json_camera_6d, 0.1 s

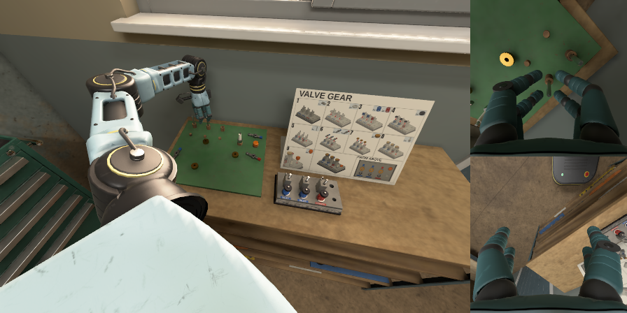R 417 226 151, 0 64 77, -63 -60 50, 112, tips 19 -66 131, 19 66 131, -19 66 131, -19 -66 131. L -144 -174 774, 0 65 76, -45 -68 58, 18, tips 19 17 131, 19 -17 130, -19 -16 131, -19 17 131. Base. Head 51 50. Camera 565, 0 -64 -77
{"right": {"position": [0.417, 0.226, 0.151], "rotation": [-0.776, 0.484, -0.404, -0.631, -0.596, 0.497], "gripper": 0.112, "thumb": [0.019, -0.066, 0.131], "index": [0.019, 0.066, 0.131], "middle": [-0.019, 0.066, 0.131], "ring": [-0.019, -0.066, 0.131]}, "left": {"position": [-0.144, -0.174, 0.774], "rotation": [-0.891, 0.348, -0.292, -0.454, -0.680, 0.576], "gripper": 0.018, "thumb": [0.019, 0.017, 0.131], "index": [0.019, -0.017, 0.130], "middle": [-0.019, -0.016, 0.131], "ring": [-0.019, 0.017, 0.131]}, "base": [0.000, 0.000, 0.000], "head": [0.889, 0.875]}

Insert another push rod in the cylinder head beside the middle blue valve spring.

{"right": {"position": [0.417, 0.226, 0.150], "rotation": [-0.776, 0.484, -0.404, -0.631, -0.597, 0.496], "gripper": 0.112, "thumb": [0.019, -0.066, 0.131], "index": [0.019, 0.066, 0.131], "middle": [-0.019, 0.066, 0.131], "ring": [-0.019, -0.066, 0.131]}, "left": {"position": [-0.144, -0.173, 0.776], "rotation": [-0.891, 0.348, -0.292, -0.454, -0.680, 0.576], "gripper": 0.017, "thumb": [0.019, 0.016, 0.131], "index": [0.019, -0.017, 0.132], "middle": [-0.019, -0.018, 0.131], "ring": [-0.019, 0.018, 0.131]}, "base": [0.000, 0.000, 0.000], "head": [0.888, 0.875]}
